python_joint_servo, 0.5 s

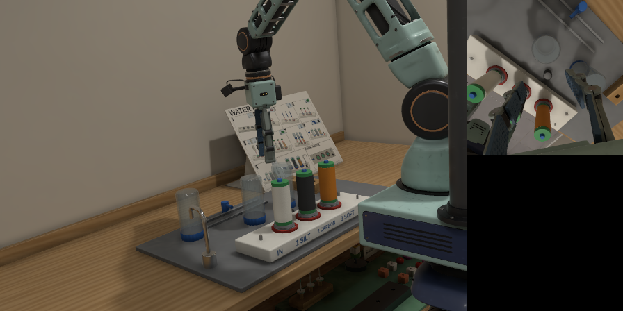R joints -17 23 -25 104 11 56 -67, 494 -31 1060, -1 -1 -100, 81 -59 0, 72. Torso joints 418. Base. Camera -392 891 1353, 72 -66 -22, -69 -72 -11
arm.servo_j([-0.297, 0.401, -0.443, 1.822, 0.194, 0.969, -1.173])
arm.gripper.move(0.072)
torso.move(0.418)
base.move(0.000, 0.000, 0.000)

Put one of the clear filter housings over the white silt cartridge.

arm.servo_j([-0.304, 0.504, -0.406, 1.704, 0.227, 0.978, -1.129])
